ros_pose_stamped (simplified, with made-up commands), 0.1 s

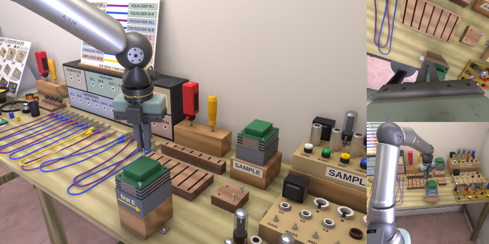R 482 -245 184, 4 2 -100, 42 -91 0, 8. Camera 22 -727 539, 72 56 -41, 61 -79 -3
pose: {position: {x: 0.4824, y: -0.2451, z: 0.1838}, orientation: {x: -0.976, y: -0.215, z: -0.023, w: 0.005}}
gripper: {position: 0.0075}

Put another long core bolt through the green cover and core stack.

pose: {position: {x: 0.4818, y: -0.2450, z: 0.1781}, orientation: {x: -0.976, y: -0.215, z: -0.023, w: 0.006}}
gripper: {position: 0.0000}
